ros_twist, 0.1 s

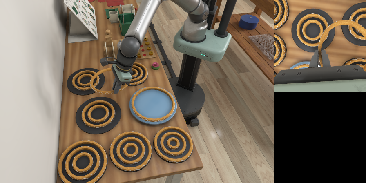R 729 -141 923, 27 -21 -94, -63 -77 0, 10. Camera 1236 255 1621, -58 -33 -75, -49 87 0

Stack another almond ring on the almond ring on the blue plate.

twist: {linear: {x: -0.013, y: 0.214, z: -0.002}, angular: {x: 0.00, y: 0.00, z: 0.00}}
gripper: {position: 0.008}
